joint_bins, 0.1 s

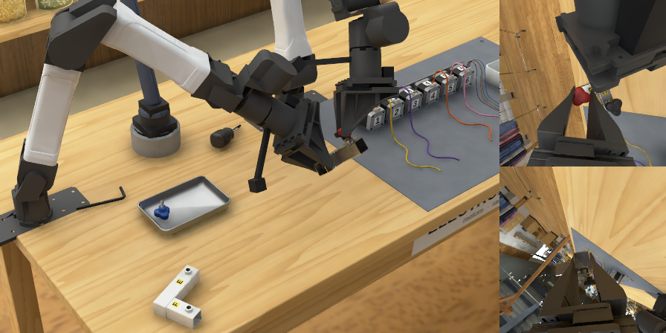R joints 60 19 108 -1 91 -59, 354 134 97, 42 70 -58, -69 -17 -70, 25. L joints 6 -19 124 42 73 73, 347 181 153, 50 -34 -80, -72 36 -60, 27. Camera 1216 -700 986, -63 49 -60, 60 80 2

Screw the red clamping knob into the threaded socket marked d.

128 128 128 128 128 128 50 138 147 101 153 143 95 86
